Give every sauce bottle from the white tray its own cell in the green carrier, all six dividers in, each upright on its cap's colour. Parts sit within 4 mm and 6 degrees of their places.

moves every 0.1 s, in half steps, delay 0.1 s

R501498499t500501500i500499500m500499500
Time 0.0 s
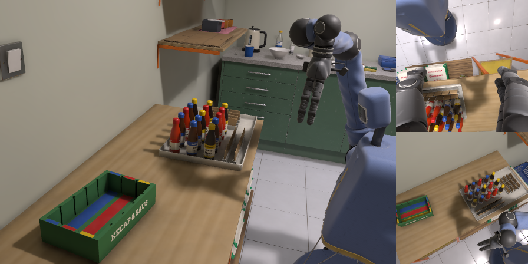C524 R602596526500600500456500410152t500408677i515590678m485590678e661556622

R496500504500510500500t500509500i500491500m500491500
R487502512500526500500t500512500i500488500m500488500
R482502519500536500500t500511499i500489499m500489499
R480502522500538500500t500508499i500490499m500490499
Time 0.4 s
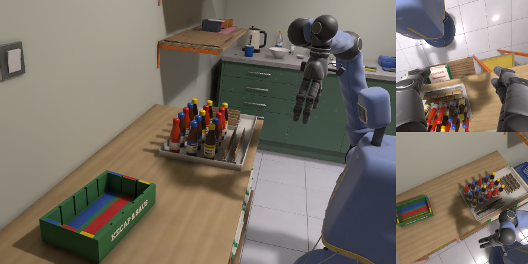C524 R600596528500600500445500417138t500419677i515579679m485579679e662555622

R477502522501538501500t500506500i500489500m500489500e524490496
R475502523501538501500t500506500i500488500m500488500e526490495
R475502523500540500500t500506500i500488500m500488500
R472502526499540501500t500507500i500488500m500488500
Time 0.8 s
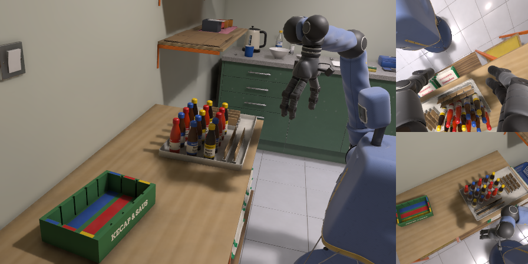C524 R595597533500600500423500436116t500427677i515566678m485566678e666553622

R471502528500538503500t500508500i500488500m500488500
R472502526501538501500t500509500i500488500m500488500
R471504528500538500500t500509500i500488500m500488500
R468504530500538500500t500509500i500488500m500488500
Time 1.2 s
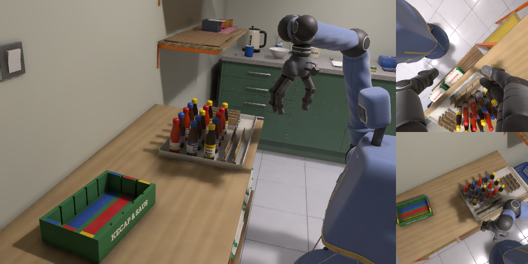C524 R588598539501600500408500461091t500437677i515551678m485551678e669552622

R470502529501538501500t500510500i500488500m500488500
R470504529501538501500t500510500i500488500m500488500
R470504529500538503500t500511500i500488500m500488500e517494492
R468504530500538503500t500512500i500488500m500488500e516494493
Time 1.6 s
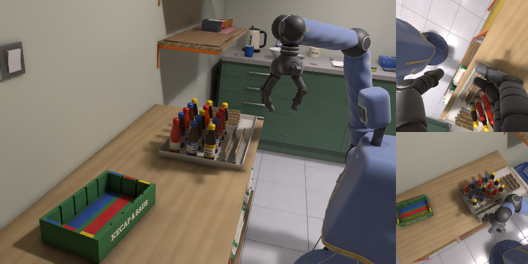C524 R581599546501600500401501489065t500449677i515536678m485536678e670552623

R470502529501538501500t500512500i500488500m500488500e509496495
R467504529501538501500t500512500i500488500m500488500
R467504529501538501500t500512500i500489500m500489500
R470504529501538501500t500513500i500495500m500495500
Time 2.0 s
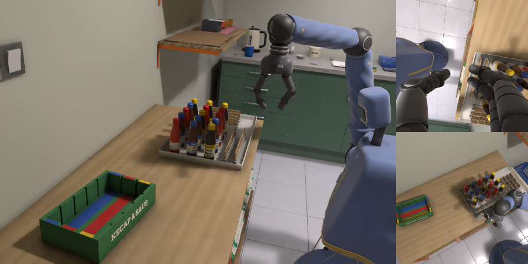C524 R574600553500600500402500518035t500464677i515522678m485522678e672551622

R471504528501538501500t500513500i500496500m500496500
R471504528500538503500i500499500m500499500
R471502528499538501500t500506498i500493498m500493498
R471502528500538500500t500504500i500499500m500499500
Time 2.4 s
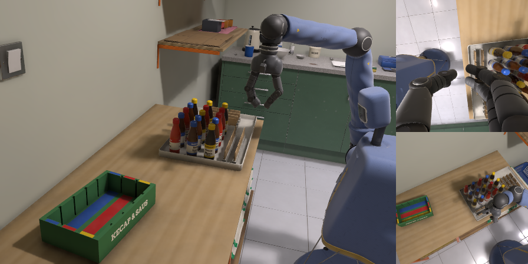C524 R567602559500600500411500545016t500478677i515517678m485517678e672551622

R472504526501538501500t500506498i500496499m500496499
R474504525501538501500t500512496i500492497m500492497
R475502523501538501500t500500501i500502501m500502501
R475502523501538501500
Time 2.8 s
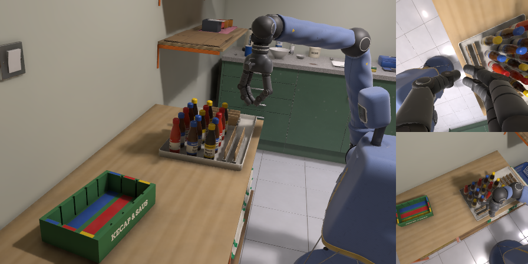C524 R561603565501600500428501569000t500488674i515510676m485510676e671551623

R477502522501540501500i500506502m500506502
R480502519501540501500
R480502516501538501500
R481502515501538501500
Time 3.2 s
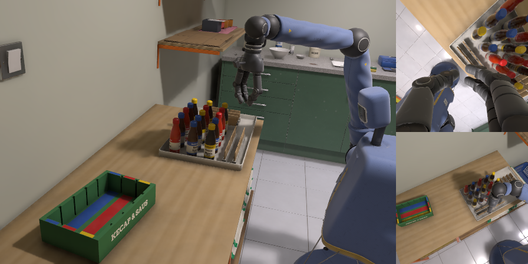C524 R555604570501600500451500587012t500482677i515516678m485516678e670552622

R483502517501538501500
R487504515499538501500
R491506514499538501500
R494510517501538501500
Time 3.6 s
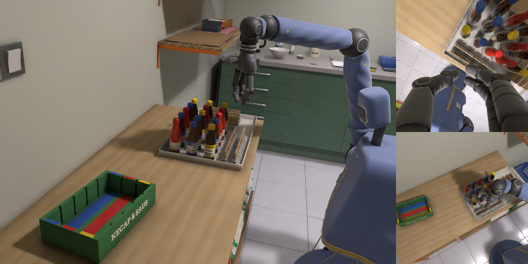C524 R552605574500600499478501598012t500482677i515516678m485516678e669552622

R498512516501538501500
R500514514501538501500
R502514514501538501500
R507516513500538500500
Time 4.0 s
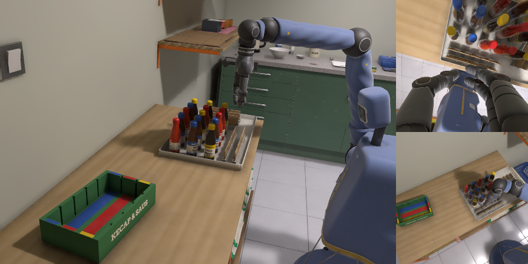C524 R551608578500600500507500600012t500482677i515516678m485516678e671551622

R510520513500538500500
R511522514501538501500
R512522513503538500500
R512522513500538500500
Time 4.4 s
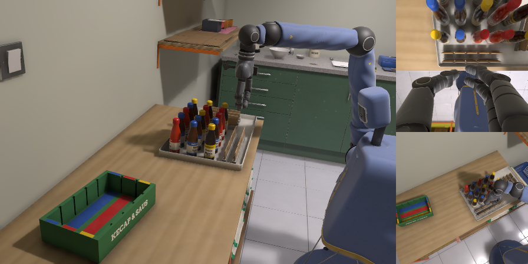C524 R552613581500600500535500594012t500482677i515516678m485516678e675550622

R510526513500538500500
R511528514501538501500
R511528512501538501500
R512526513500538500500
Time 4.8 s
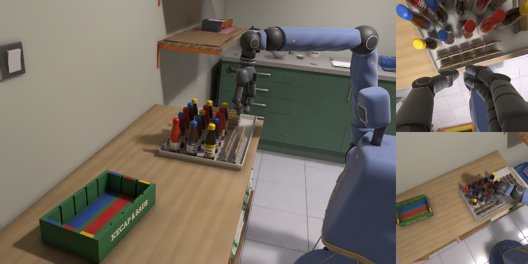C524 R555619584500600500560501580012t500482677i515516678m485516678e678549623

R511528514501538499500
R510528513501538499500
R511528509501540501500e498500518
R511528509501538501500e492500527
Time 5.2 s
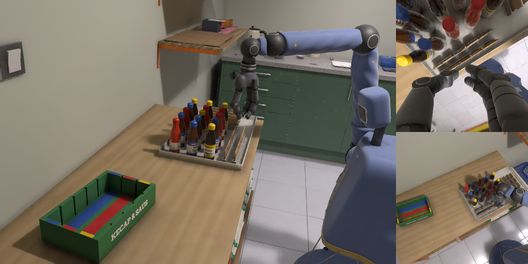C524 R556625587500600500581500559012t500482677i515516678m485516678e680548625

R510528510500538500500e485502528
R507528507500538500500e481504529
R507526504503538500500e474508530
R506526503503538500500e470510529
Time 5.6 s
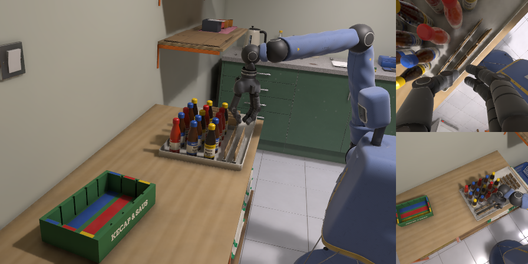C524 R558632589500600499594501533012t500482677i515516678m485516678e678548632

R504524502501538499500e474510525
R503524500501538499500e478508518
R502520496500538500500e480508516
R502518496500540500500e478508518
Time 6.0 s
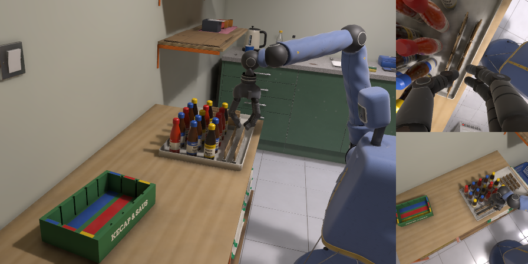C524 R559638590500600500600500505012t500482677i515516678m485516678e673550638

R501516499500538500500
R501514499500538500500
R501514499501528499500
R500510497
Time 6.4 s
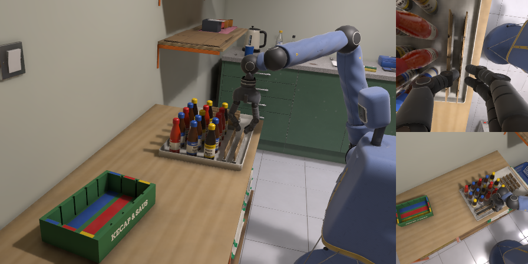C524 R559641590500600499597500477012t500482677i515516678m485516678e669551643

R502506496501502501500
R501504499
R501502499500500500500
hold
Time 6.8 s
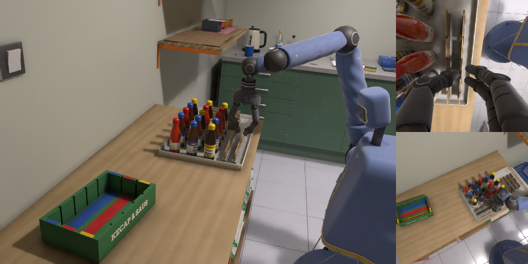C524 R559643590500600500597500474012t500482677i515516678m485516678e668552643

hold
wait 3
R503496497
hold
hold
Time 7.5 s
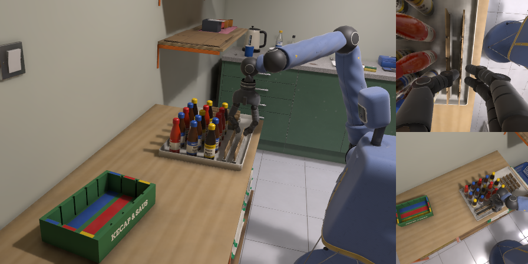C524 R559643590500600500597500474012t500482677i515516678m485516678e668552643

R500498497
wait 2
R500506497
R500520497
R497530497
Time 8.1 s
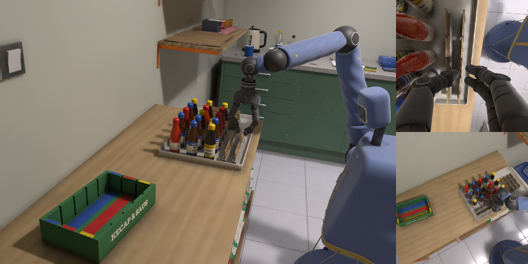C524 R559643590500600500597500474012t500482677i515516678m485516678e667552643

R497532497
R500532497
R501530499t500501500i500499500m500499500
R501520499t500506500i500495500m500495500
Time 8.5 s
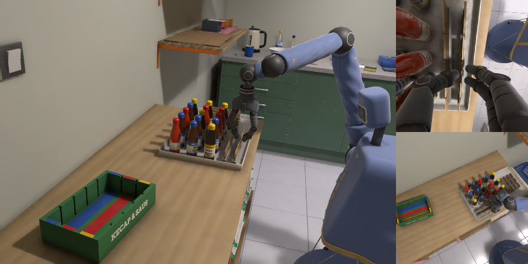C524 R558651590500600500597500474012t500482677i515516678m485516678e664554646

R501510499
Rt500506500i500494500m500494500
Rt500505500i500494500m500494500
Rt500502499i500499499m500499499
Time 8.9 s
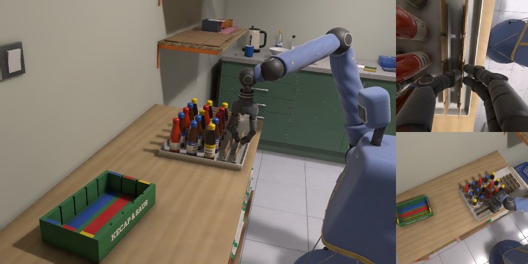C524 R558654590500600500597500474002t500487677i515512678m485512679e662554648

Rt500512494i500491496m500491496
Rt500522488i500484492m500483492
R500496497t500528484i500478489m500478489
R500490497e499494496
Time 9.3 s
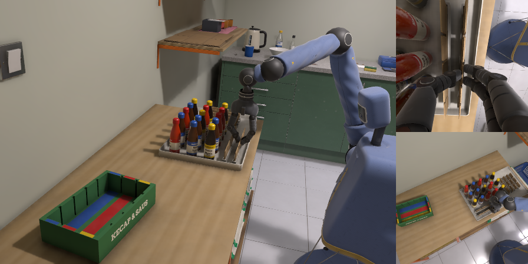C524 R558654590500600500597500474000t500489676i515510678m485511678e662554648

R501482499e499484496
R501474499e497476500
R501468499e496470501
R500460497e496464498
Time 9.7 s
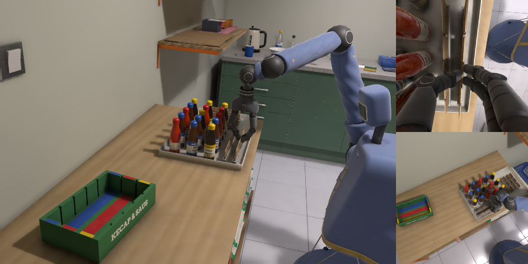C524 R558650590500600500597500474000t500490676i515510678m485510678e663551647

R500452497e497460497
R501448499e500458497
R501450499e500458497
R501454499e497460497
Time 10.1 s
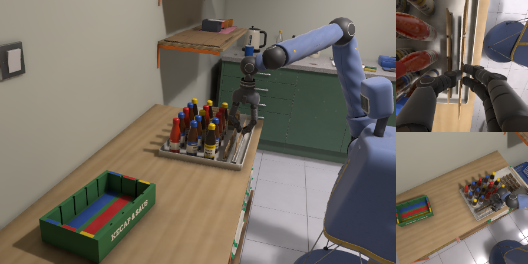C524 R558641590500600500597500474000t500490676i515510678m485510678e663543647

R500458497e496462498
R500462497e494462500
R501460499e494460500
R503456497e496460501
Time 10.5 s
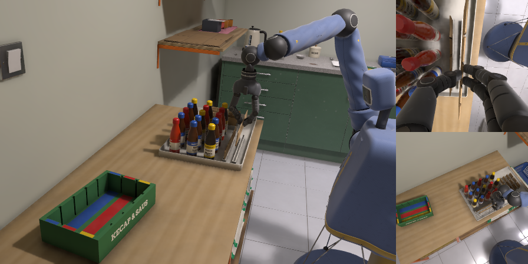C524 R558632590500600500597500474000t500490676i515510678m485510678e663534647

R503454497e497460500
R500456497e496460498
R500456497e496460498
R500458497e496460498
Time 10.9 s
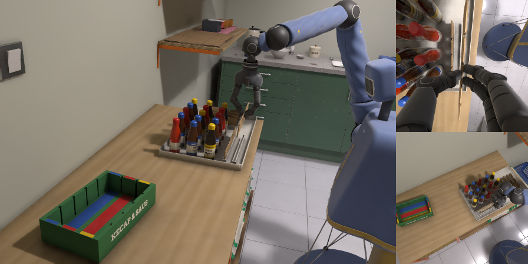C524 R558622590500600500597500474000t500490676i515510678m485510678e664525647

R501458499e496460498
R501456499e497460500
R503456497e497460500
R503458497e494462500
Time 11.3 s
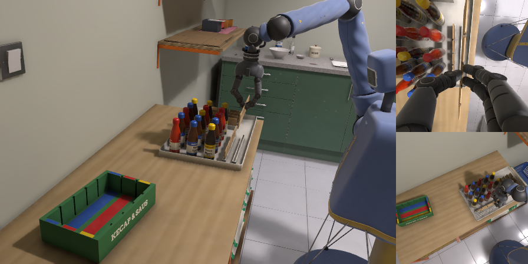C524 R558614590500600500597500474000t500490676i515510678m485510678e664516647

R500460497e494462500
R500460497e494462500
R500456497e496460498
R503458497e496460498
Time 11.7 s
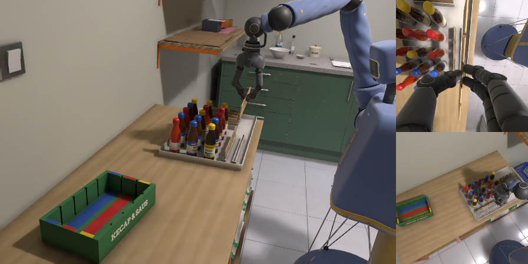C524 R558605590500600500597500474000t500490676i515510678m485510678e663507647

R503456497e496460498
R501456499e496460498
R500456497e496460498
R500458497e494460500
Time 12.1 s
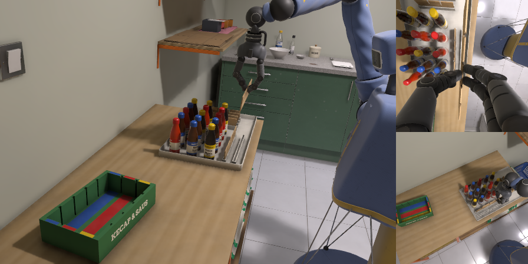C524 R558596590500600500597500474000t500490676i515510678m485510678e664498647

R503456497e494460500
R503456497e497460500
R501458499e496460498
R500458497e496460498
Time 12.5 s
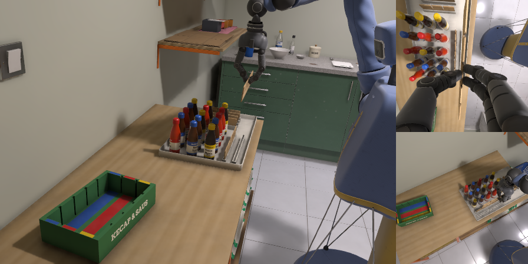C524 R558587590500600500597500474000t500490676i515510678m485510678e663489647

R500456497e496460498
R502456496e496460498
R503460497e493462501
R503468497e490464504
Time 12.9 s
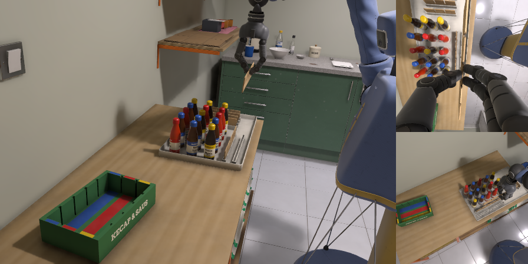C524 R558578590500600500597500474000t500490676i515510678m485510678e664480647

R501478499e491472503
R500484497e494484500
Re496496498
hold
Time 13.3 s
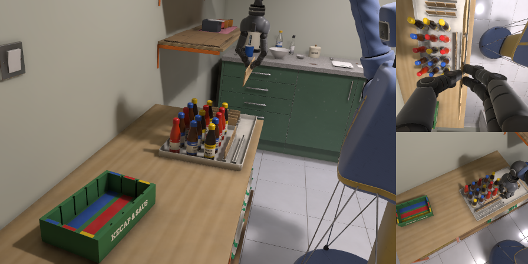C524 R558573590500600500597500474000t500490676i515510678m485510678e663474648

hold
B500501500
B500506501
B501512502
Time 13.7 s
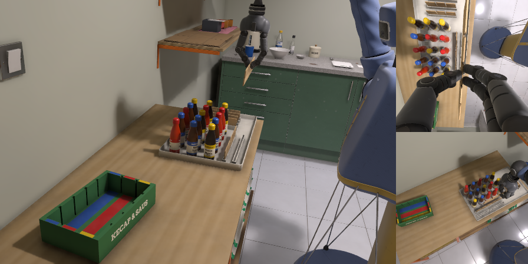C524 R558573590500600500597500474000t500490676i515510678m485510678e663473647

B502519502
B502527503
B502534504
B502539505
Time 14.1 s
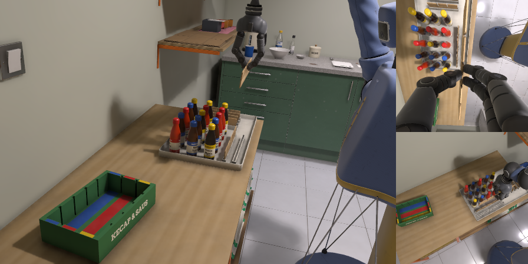C524 R553573580500600500597500475000t500490676i515510678m485510678e658474640

B503545505
B503551506
B503556507
B504560507
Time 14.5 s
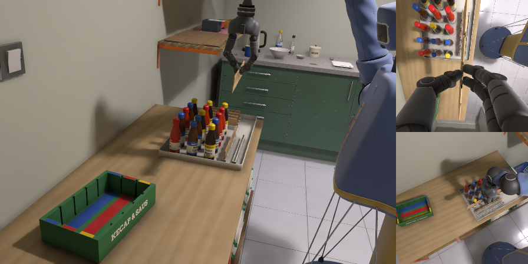C524 R543573560500600500597500476000t500490676i515510678m485510678e647474623

Rt500526486m500478489 B504564508
B504567508
B504569508
B505571509
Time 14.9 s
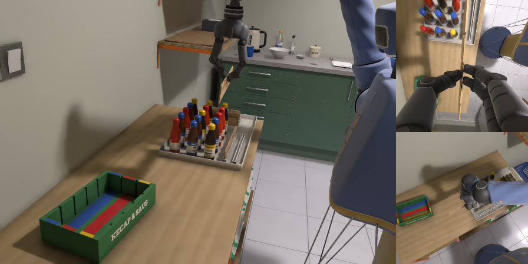C524 R529573532500600500598500479000t500490676i515510678m485510678e633474597

B504572509
B504573509
B505573509
B505572509
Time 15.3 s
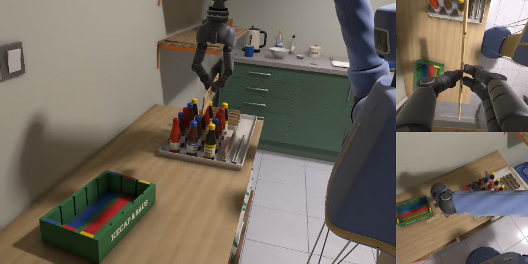C524 R515573499500600500598500481000t500490676i515510678m485510678e617473569

B504570508
B504568508
B504565508
B504561508
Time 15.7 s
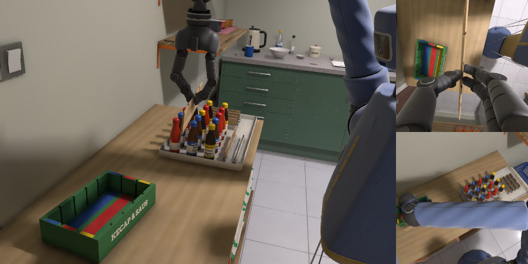C524 R502573468500600500599500484000t500490676i515510678m485510678e602473540

B503557507
B503552506
B503547505
B503541505
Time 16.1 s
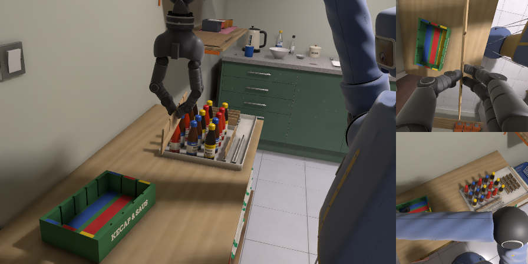C524 R492573443500600500599500486000t500490676i515510678m485510678e591473516

B502534504
B502528504
B501522503
B501515502
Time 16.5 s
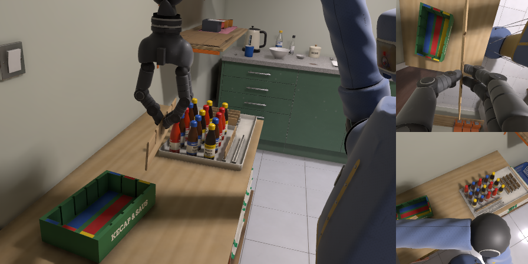C524 R487573428500600500599500487000t500490676i515510678m485510678e584473501

B501507501
hold
hold
hold
